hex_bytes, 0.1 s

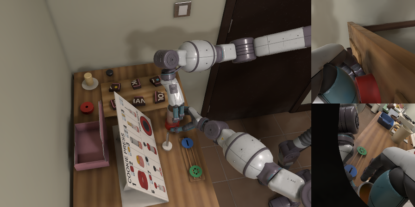R 87 1030 739, 0 100 2, 21 2 -98, 67, tips 22 14 153, 30 102 155, 5 102 154. L 86 1134 743, -86 50 6, -7 0 -100, 63, tips 23 -16 154, 30 -99 155, 5 -98 154. Base. Camera 2022, 0 80 60, 100 0 0

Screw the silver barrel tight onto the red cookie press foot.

8058007FF8017FB6EC83B80080D8008007EF8008007F380080080080080080080098F800800800800800800800800800800800800
